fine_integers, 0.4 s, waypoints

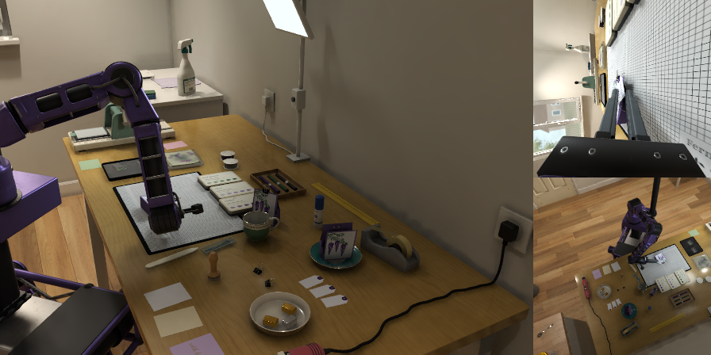R 323 332 32, -42 84 -34, 15 -31 -94, 13. Camera 976 -808 710, -27 87 -41, 95 30 1
32346,33248,3190,-18811,-4424,3085,1261

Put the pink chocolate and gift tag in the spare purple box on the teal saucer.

32190,33607,4558,-18813,-4424,3075,1261
